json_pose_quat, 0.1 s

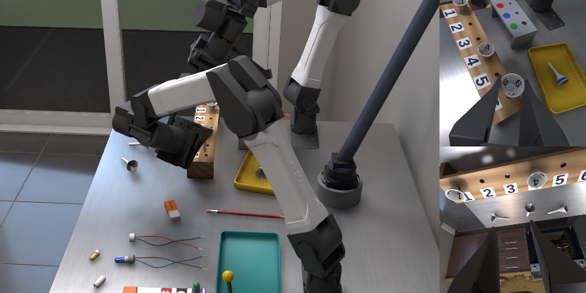R 299 -207 151, 49 -3 -87, 0 100 -4, 44. L 307 -75 118, -46 -67 -58, -81 58 -2, 29. Camera 211 1195 851, 4 -85 -52, -100 -5 1
{"right": {"position": [0.299, -0.207, 0.151], "rotation": [0.255, -0.006, 0.967, -0.017], "gripper": 0.044}, "left": {"position": [0.307, -0.075, 0.118], "rotation": [0.403, 0.402, -0.792, 0.220], "gripper": 0.029}}

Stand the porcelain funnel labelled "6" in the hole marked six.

{"left": {"position": [0.306, -0.074, 0.115], "gripper": 0.026}}
